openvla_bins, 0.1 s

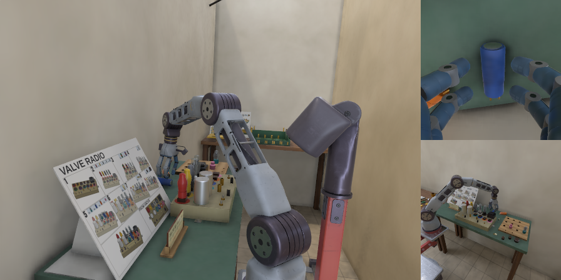R -205 156 1268, -14 97 21, -33 15 -93, 44, tips 18 -30 147, 18 30 147, -18 30 147, -18 -30 147. Base. Camera 426, 4 -98 -18

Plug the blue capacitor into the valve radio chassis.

127 134 128 128 127 127 88 128 128 128 128 128 128 128 128 128 128 128 128 128 128 128
